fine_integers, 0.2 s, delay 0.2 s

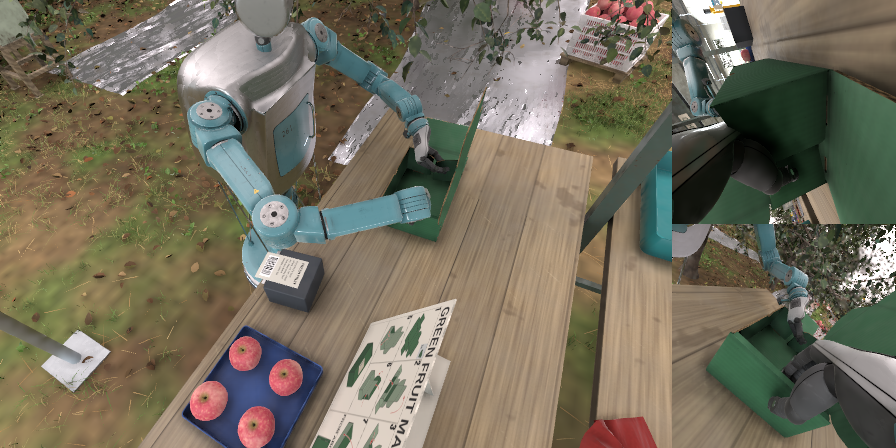R 574 -104 73, -1 11 -99, -1 99 11, 17, tips 15 31 124, 21 63 125, 4 63 124. L 595 130 55, 87 -1 -49, 1 100 -1, 0, tips 16 -38 124, 20 -50 125, 8 -49 125. Base. Camera 698 -720 810, -32 54 -78, 89 44 -6
57412,-10408,7290,158,-31316,-1656,1665,1488,3130,12353,2059,6319,12509,406,6271,12364,59492,12983,5508,81,20814,-136,0,1638,-3790,12359,2019,-4986,12508,757,-4899,12462,0,0,0

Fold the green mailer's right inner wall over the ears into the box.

56633,-8903,12491,158,-30882,-5301,2045,1491,2936,12413,2055,6419,12564,406,6465,12510,59471,13043,4589,110,20464,-141,8,1953,-7066,10669,1920,-2785,11311,532,-3973,11909,-1,0,0
